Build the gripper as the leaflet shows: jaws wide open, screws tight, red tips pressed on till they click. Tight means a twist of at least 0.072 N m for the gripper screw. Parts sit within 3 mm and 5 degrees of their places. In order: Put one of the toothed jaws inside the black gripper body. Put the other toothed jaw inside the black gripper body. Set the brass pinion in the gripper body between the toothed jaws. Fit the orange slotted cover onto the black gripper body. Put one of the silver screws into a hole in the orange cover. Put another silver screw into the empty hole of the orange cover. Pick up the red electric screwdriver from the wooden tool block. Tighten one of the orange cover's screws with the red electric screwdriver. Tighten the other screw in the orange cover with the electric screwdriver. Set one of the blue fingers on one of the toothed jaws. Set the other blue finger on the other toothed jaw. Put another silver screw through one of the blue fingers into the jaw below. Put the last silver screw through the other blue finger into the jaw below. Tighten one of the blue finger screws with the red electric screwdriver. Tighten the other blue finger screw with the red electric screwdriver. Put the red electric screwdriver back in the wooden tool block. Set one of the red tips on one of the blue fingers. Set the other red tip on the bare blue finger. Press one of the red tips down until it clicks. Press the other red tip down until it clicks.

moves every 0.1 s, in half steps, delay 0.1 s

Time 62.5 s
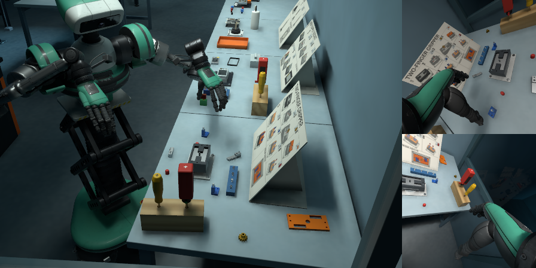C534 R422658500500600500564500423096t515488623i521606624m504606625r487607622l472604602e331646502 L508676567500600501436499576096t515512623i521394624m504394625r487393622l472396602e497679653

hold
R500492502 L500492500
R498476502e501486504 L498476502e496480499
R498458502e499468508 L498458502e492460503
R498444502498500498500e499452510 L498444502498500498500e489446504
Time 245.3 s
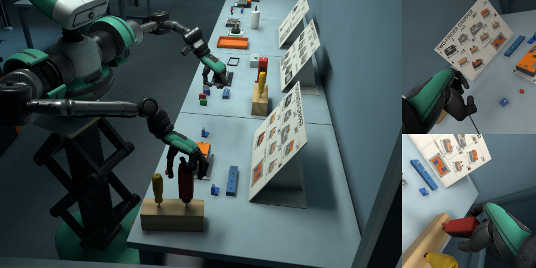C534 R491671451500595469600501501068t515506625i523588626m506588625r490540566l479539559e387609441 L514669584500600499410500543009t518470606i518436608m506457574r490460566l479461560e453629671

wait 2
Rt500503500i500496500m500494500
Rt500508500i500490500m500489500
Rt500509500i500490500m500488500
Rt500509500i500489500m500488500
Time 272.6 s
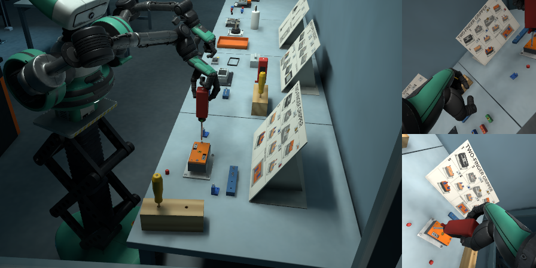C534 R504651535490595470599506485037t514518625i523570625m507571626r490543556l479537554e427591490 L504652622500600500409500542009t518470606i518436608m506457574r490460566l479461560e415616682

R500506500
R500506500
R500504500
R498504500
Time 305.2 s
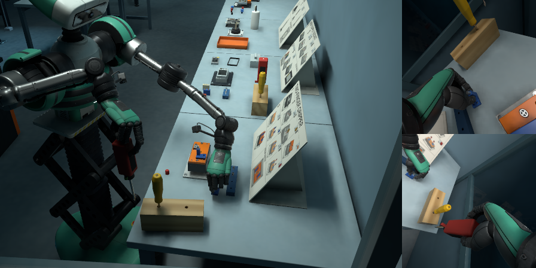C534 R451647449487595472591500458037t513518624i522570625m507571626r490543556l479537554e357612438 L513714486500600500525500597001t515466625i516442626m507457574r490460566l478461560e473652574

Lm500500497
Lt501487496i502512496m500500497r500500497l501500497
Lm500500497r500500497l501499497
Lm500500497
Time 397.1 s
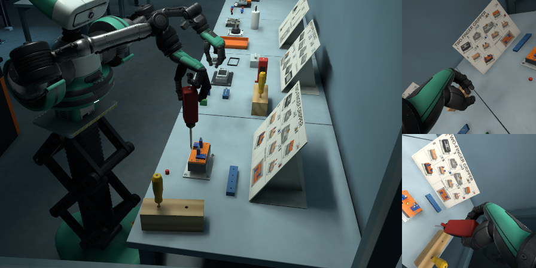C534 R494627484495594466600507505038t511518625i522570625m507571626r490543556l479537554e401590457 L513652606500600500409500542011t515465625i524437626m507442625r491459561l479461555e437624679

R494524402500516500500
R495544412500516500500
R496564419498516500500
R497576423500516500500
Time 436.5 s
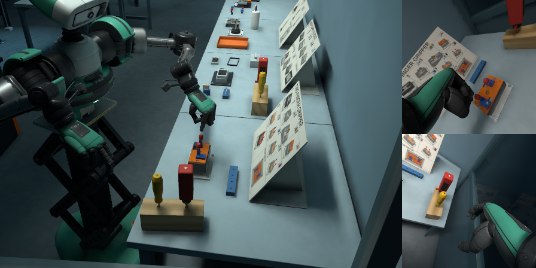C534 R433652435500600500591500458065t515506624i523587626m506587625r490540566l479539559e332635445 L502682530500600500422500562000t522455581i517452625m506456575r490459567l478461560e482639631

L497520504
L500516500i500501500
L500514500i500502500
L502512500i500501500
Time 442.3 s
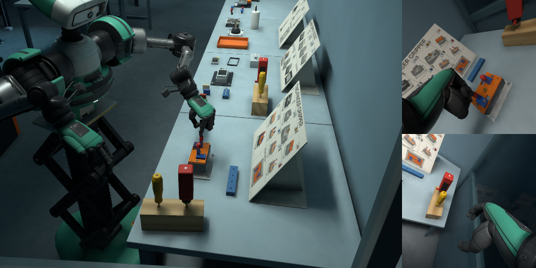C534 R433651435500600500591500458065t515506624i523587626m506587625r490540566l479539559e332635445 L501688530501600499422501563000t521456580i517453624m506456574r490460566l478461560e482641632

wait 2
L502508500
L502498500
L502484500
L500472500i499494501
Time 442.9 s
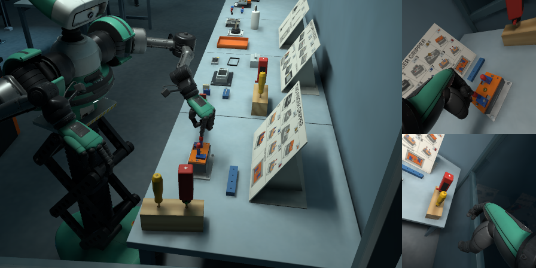C534 R433652435500600500591500458065t515506624i523587626m506587625r490540566l479539559e332635445 L501687530500600500422500562000t521455580i516446626m506456574r490460566l478461560e482641632

L496470501i501504499
L496478501i501506498
Li501505499
hold
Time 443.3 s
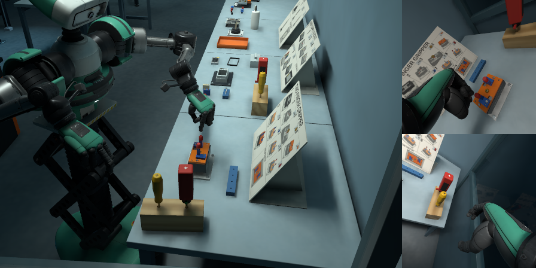C534 R433651435500600500591500458065t515506624i523587626m506587625r490540566l479539559e332635445 L501682530500600500422500562000t521456580i517452624m506456574r490460566l478461560e482640632

hold
hold
hold
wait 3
L502510500
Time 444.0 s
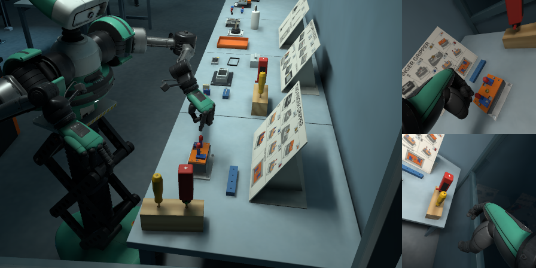C534 R433652435500600500591500458065t515506624i523587626m506587625r490540566l479539559e332635445 L501682530500600500422500562000t521455580i517452625m506456574r490460566l478461560e482639631

L502518500
L500522502
L500516500
L500514500
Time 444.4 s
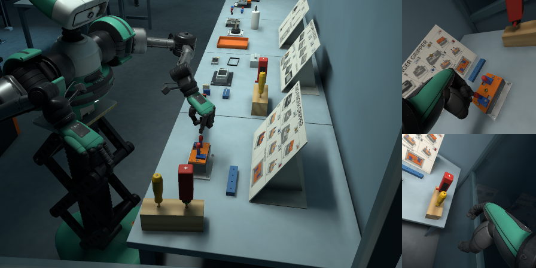C534 R433652435500600500591500458065t515506624i523587626m506587625r490540566l479539559e332635445 L501686531500600500422500563000t521455580i517452625m506456574r490460566l478461560e482641632

L502512500
L500512500e500500502
L500510500e502494502
L500512500i500501500e500502502
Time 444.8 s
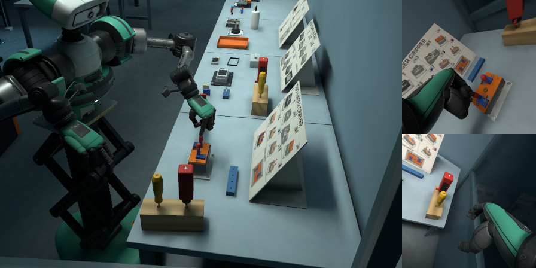C534 R433651435500600500591500458065t515506624i523587626m506587625r490540566l479539559e332634445 L502687530500600500422500562000t521455580i518452624m506456574r490460566l478461560e482641632

L500516500e500506502
L498518502i500499500
L498518502
Li499498501
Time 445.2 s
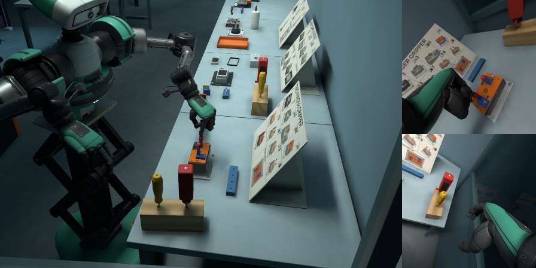C534 R433652435500600500591500458065t515506624i523587626m506587625r490540566l479539559e332635445 L502688530501600499422501562000t521456580i518454624m506456574r490460566l478461560e482641632

L498518502i499499500
Li499497501
Li499496501
Li499498501
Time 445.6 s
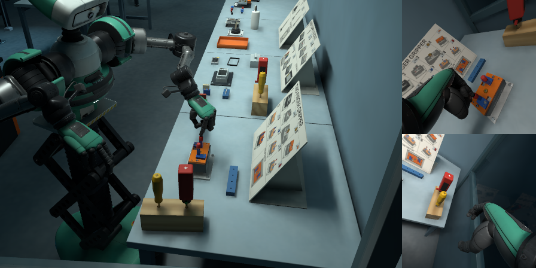C534 R433652435500600500591500458065t515506624i523587626m506587625r490540566l479539559e332635445 L502688530501600499422501562000t521456580i518455623m506456574r490460566l478461560e482641632

Li499497501
hold
L497518504i499494502
L499518504i499495502
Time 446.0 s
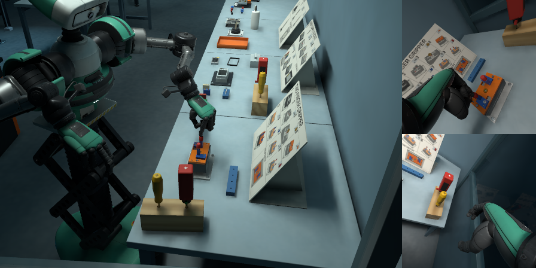C534 R433651435500600500591500458065t515506624i523587626m506587625r490540566l479539559e332635445 L502688530501600499422501562000t521456580i518455623m506456574r490460566l478461560e482641632

hold
L499518506i498493502
L497518506
Li498491503
L497518504
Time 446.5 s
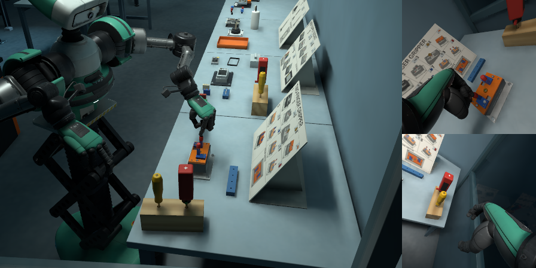C534 R433652435500600500591500458065t515506624i523587626m506587625r490540566l479539559e332635445 L502688530501600499422501563000t521456580i518455623m506456574r490460566l478461560e482641632

L498518502
hold
L500518500
L500518498
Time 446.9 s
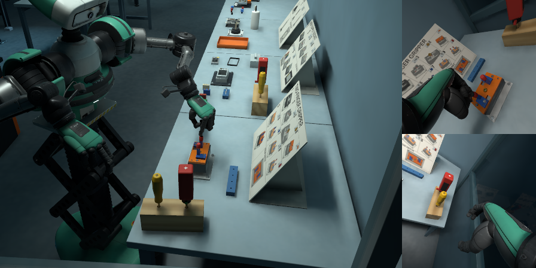C534 R433651435500600500591500458065t515506624i523587626m506587625r490540566l479539559e332635445 L501688530501600499422501562000t521455580i518454624m506456574r490460566l478461560e482641632

L502518498i498491503
L502518500
L502518502i498489503
L501518504i498488503
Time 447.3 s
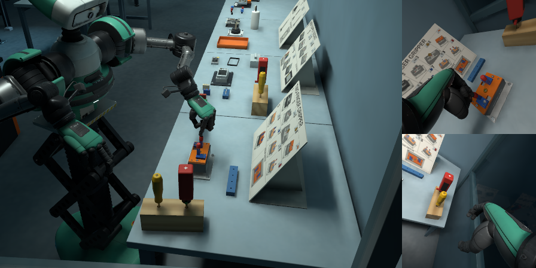C534 R433651435500600500591500458065t515506624i523587626m506587625r490540566l479539559e332635445 L502688530501600499422501562000t521456580i518456623m506456574r490460566l478461560e482641631

L501518504
hold
L500518502
Li498488503
hold
Li498487503
hold
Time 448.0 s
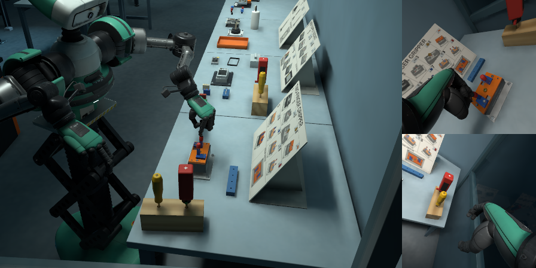C534 R433651435500600500591500458065t515506624i523587626m506587625r490540566l479539559e332635445 L501688530501600499422501563000t521456580i518455624m506456574r490460566l478461560e482641632

hold
L502508500i497486504
L502496500
L503480496i497486504
L499468492i499494501
L493468477i501506499
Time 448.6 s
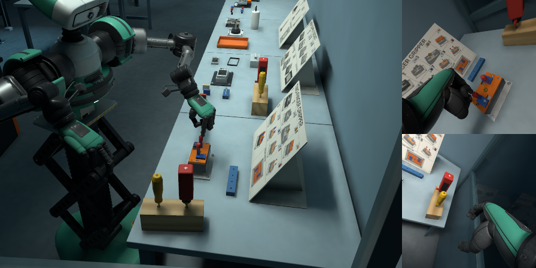C534 R433652435500600500591500458065t515506624i523587626m506587625r490540566l479539559e332635445 L502686530500600500422500562000t521456580i516443627m506456574r490460566l478461560e482641631

L490482460
L487494450i501508498
L489500448
L492502458i501504499
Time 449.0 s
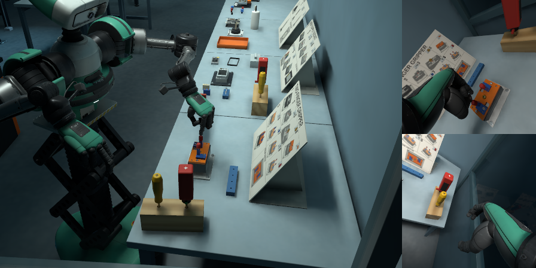C534 R433651435500600500591500458065t515506624i523587626m506587625r490540566l479539559e332635445 L500682523500600500422500562000t521455580i517448626m506456574r490460566l478461560e484640624

L494500471e504496472
L496498485
hold
L500500500
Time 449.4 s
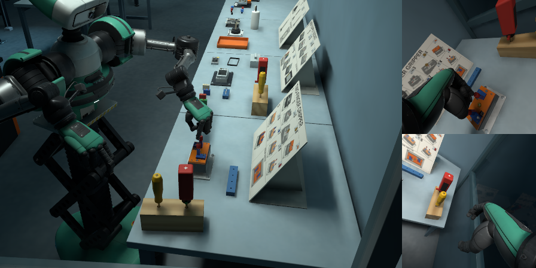C534 R433651435500600500591500458065t515506624i523587626m506587625r490540566l479539559e332634445 L499682517500600500422500562000t521455580i518452625m506456574r490460566l478461560e485640617

hold
hold
L500500500
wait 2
L500510500500500502500
L502518500
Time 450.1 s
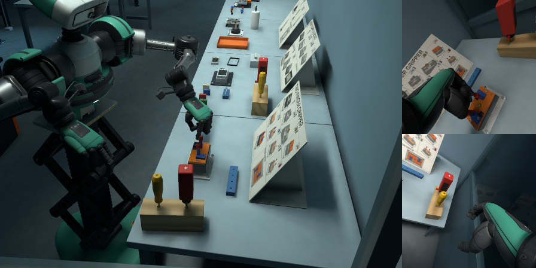C534 R433652435500600500591500458065t515506624i523587626m506587625r490540566l479539559e332635445 L499682516500600500422500562000t521455580i518452625m506456574r490460566l478461560e485640617

L502520502
L500516502
L498512500
L498510500
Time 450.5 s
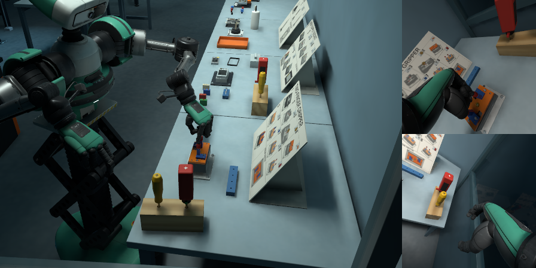C534 R433652435500600500591500458065t515506624i523587626m506587625r490540566l479539559e332635445 L499686517499600500422499562000t521455580i518452625m506456574r490460566l478461560e485641618

L500512500
L500514502
L500518502500500500500i499497501
L500520502
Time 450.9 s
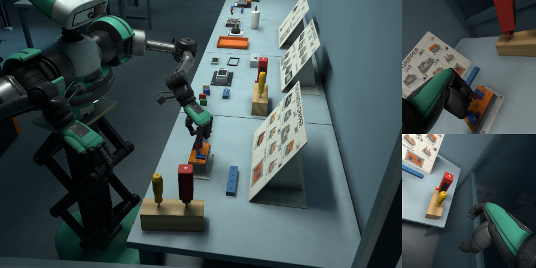C534 R433651435500600500591500458065t515506624i523587626m506587625r490540566l479539559e332635445 L499687516500600499422500563000t521456580i518455624m506456574r490460566l478461560e485642618

L499522504i499495502
L499522504i499494502
hold
hold
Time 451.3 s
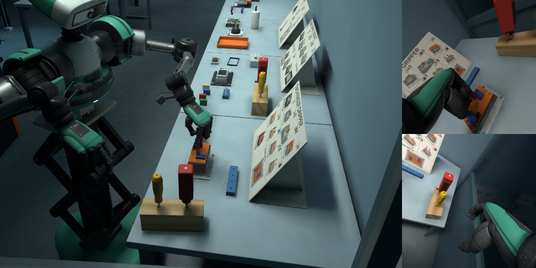C534 R433651435500600500591500458065t515506624i523587626m506587625r490540566l479539559e332635445 L499687516500600498422501563000t521456580i518456623m506456574r490460566l478461560e484642618

Li498493502
Li498492502
hold
hold
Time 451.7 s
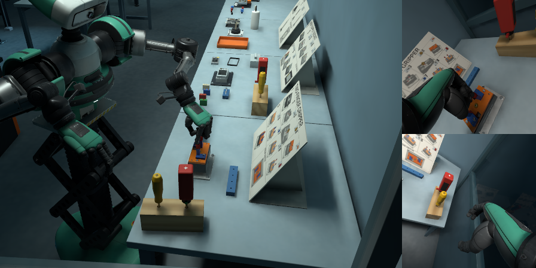C534 R433651435500600500591500458065t515506624i523587626m506587625r490540566l479539559e332635445 L499687516500600498422501563000t521456580i518456623m506456574r490460566l478461560e484643618

L499522504i498490503
Li498489503
L500522502i498491503
Li498491503
L502522500
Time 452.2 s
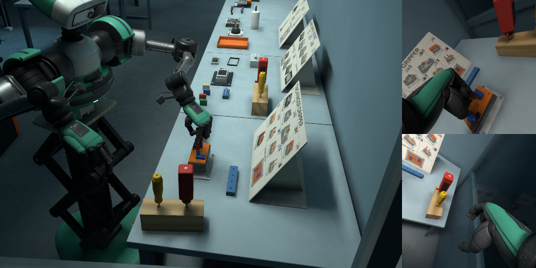C534 R433651435500600500591500458065t515506624i523587626m506587625r490540566l479539559e332635445 L498687516500600498422501563000t521456580i518455624m506456574r490460566l478461560e484643618

Li498489503
L502522502
L501522504i497488503
Li497488503
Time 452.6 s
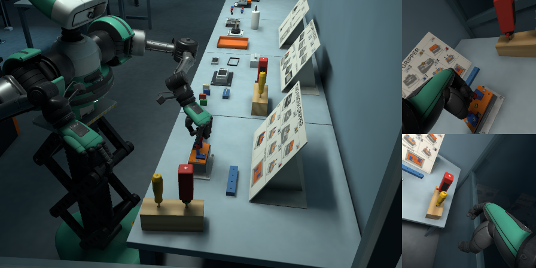C534 R433651435500600500591500458065t515506624i523587626m506587625r490540566l479539559e332635445 L499687516500600498422501563000t521456580i518454624m506456574r490460566l478461560e484643618

L503522505
L501520506i497488503
Li497487503
L499520504
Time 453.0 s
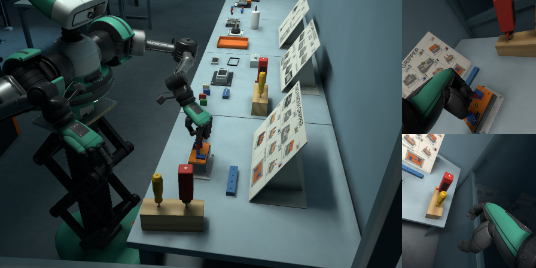C534 R433651435500600500591500458065t515506624i523587626m506587625r490540566l479539559e332635445 L498687516500600498422501563000t521456580i517452624m506456574r490460566l478461560e484643618

hold
L502520500
hold
hold
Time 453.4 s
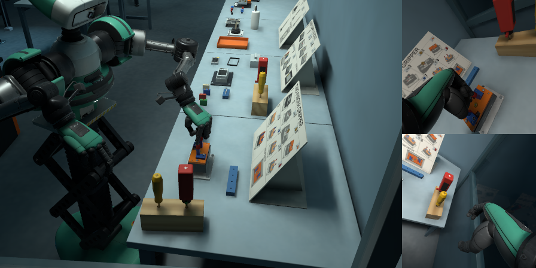C534 R433651435500600500591500458065t515506624i523587626m506587625r490540566l479539559e332635445 L498687516500600499422501563000t521456580i517452625m506456574r490460566l478461560e484643618

hold
L504518503
hold
Li498488503
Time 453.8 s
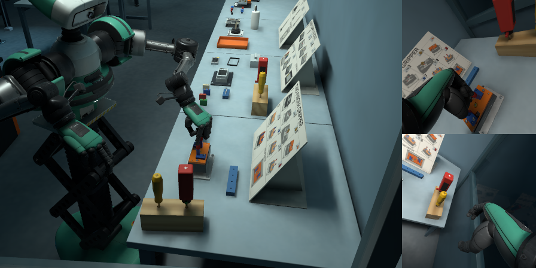C534 R433651435500600500591500458065t515506624i523587626m506587625r490540566l479539559e332635445 L498688516500600499422501563000t521456580i517452625m506456574r490460566l478461560e484643618

hold
Li498489502
L502518502i498490502
L499518504
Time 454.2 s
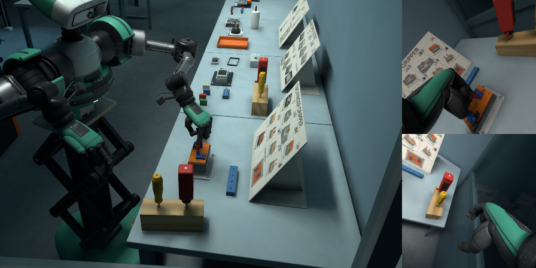C534 R433651435500600500591500458065t515506624i523587626m506587625r490540566l479539559e332635445 L498688516500600498422501563000t521455580i517450625m506456574r490460566l478461560e484643618

L498518502
hold
L502518500i498492502
L504518499i498493502
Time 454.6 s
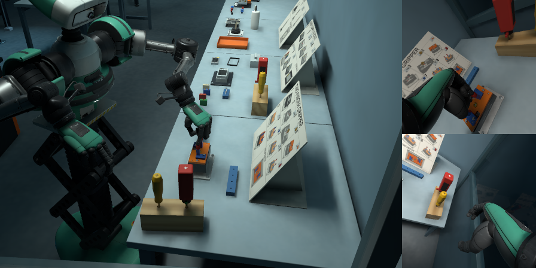C534 R433651435500600500591500458065t515506624i523587626m506587625r490540566l479539559e332635445 L498688516500600499422501563000t521455580i517449625m506456574r490460566l478461560e484643618

hold
L504518503i498493503
L503516505i498493503
hold
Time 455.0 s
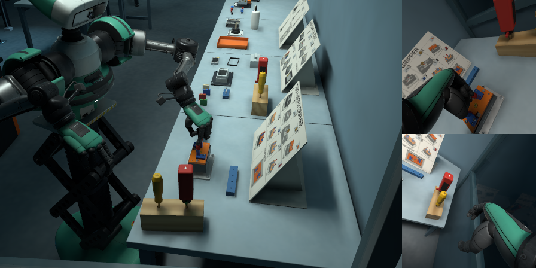C534 R433651435500600500591500458065t515506624i523587626m506587625r490540566l479539559e332635445 L499688516500600499422501563000t521455580i517452624m506456574r490460566l478461560e484643618

L503518507i499495502
L501518506i498492502
L499518506
L497518506
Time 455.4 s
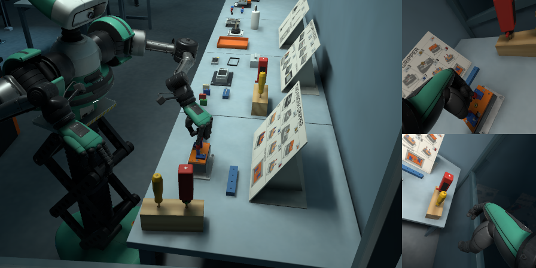C534 R433651435500600500591500458065t515506624i523587626m506587625r490540566l479539559e332635445 L499688516500600498422501563000t521455580i517452624m506456574r490460566l478461560e484643618

L497518504i498490502
L498518502i498490502
L500518500i498489502
L500518498i499495501
